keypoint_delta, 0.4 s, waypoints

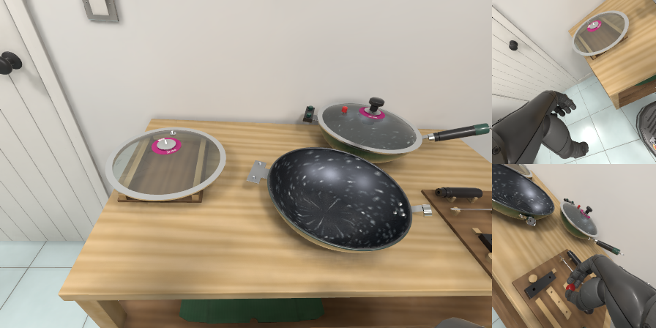R 628 341 280, -3 100 7, -36 -8 93, 9, tips 16 35 125, 23 59 126, 6 59 125, -10 41 59, -22 40 53. L -390 259 108, 4 97 -26, 16 -26 -95, 67, tips 15 -6 124, 21 -88 126, 4 -87 125, -12 -88 122, -27 -87 110. Base. Head -30 33. Camera 462, 4 64 77, 100 -6 0

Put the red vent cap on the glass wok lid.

R429491511475494554480487536t499507498i500496499m501497499r500501499l500500500 L500500500500501505501499496t500499500i500499500m500500500l499497498 B500500500
